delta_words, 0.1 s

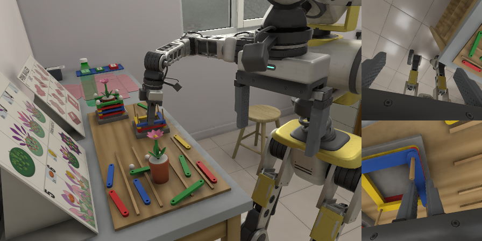R -137 401 850, -19 98 -6, 29 0 -96, 14. L 128 202 358, 0 100 0, -62 0 78, 110. Base. Camera 1355, -3 43 90, 100 7 0

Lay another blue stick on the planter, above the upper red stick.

R right 0 open 10 L right 0 B500500500
